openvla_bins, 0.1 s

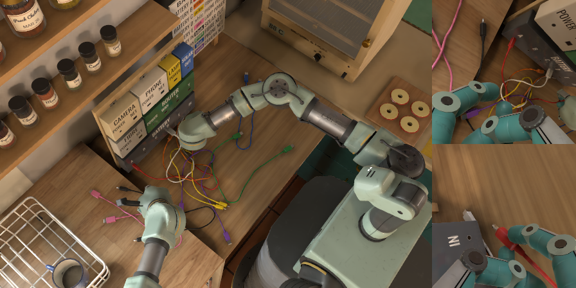R -50 -81 1459, 7 -22 97, -13 96 23, 22, tips 0 28 102, 13 6 146, -11 9 146. L -187 137 1197, -30 -17 94, -32 -91 -27, 21, tips 0 -28 100, 12 -7 146, -12 -7 147. Base. Camera 1333, 2 -45 -89

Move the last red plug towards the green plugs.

136 134 123 128 134 142 12 128 128 128 128 128 128 128 128 128 128 128 128 128 128 128 37 128 128 128 128 128 128 128 128 128 128 128 128
